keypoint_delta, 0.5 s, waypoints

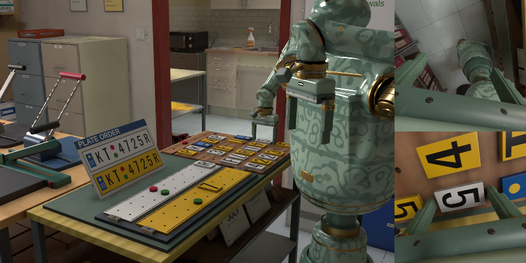R 299 594 1886, -1 100 -1, -84 0 54, 88. L 241 272 926, 0 100 0, -39 0 92, 110. Base. Camera 629, 0 28 96, 100 1 0

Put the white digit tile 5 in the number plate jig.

R499494500481500512520500487 L500500500 B500500500
